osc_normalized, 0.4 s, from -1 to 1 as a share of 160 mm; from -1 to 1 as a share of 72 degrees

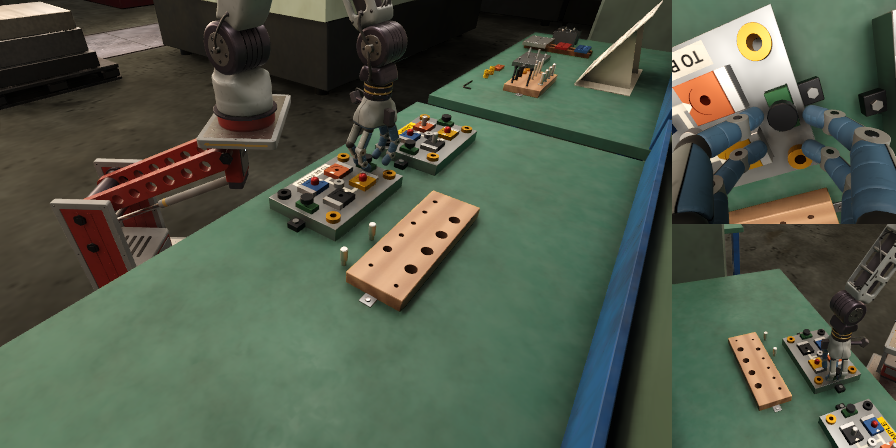R 623 -244 60, -1 1 -100, 81 58 0, 35, tips 18 -26 147, 18 25 147, -18 25 146, -18 -25 146. Base. Camera 553 -1070 503, -1 79 -61, 100 3 2

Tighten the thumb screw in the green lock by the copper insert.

[0.036, 0.083, 0.004, 0.004, -0.005, 0.651, 0.44, 0.000, 0.000, 0.000, 0.000, 0.000, 0.000, 0.000, 0.000, 0.000, 0.000, 0.000, 0.000, 0.000, 0.000, 0.000]
